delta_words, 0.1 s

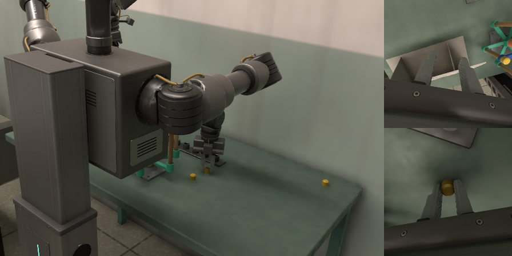R 100 747 1341, 0 100 0, 99 0 -15, 21. L -270 418 1581, 16 98 6, 37 0 -93, 38. Base. Camera 766, 2 40 92, 100 -6 0

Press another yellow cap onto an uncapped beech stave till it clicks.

R left 1 up 12 near 2 ccw 1 close 21 L right 0 B500500500
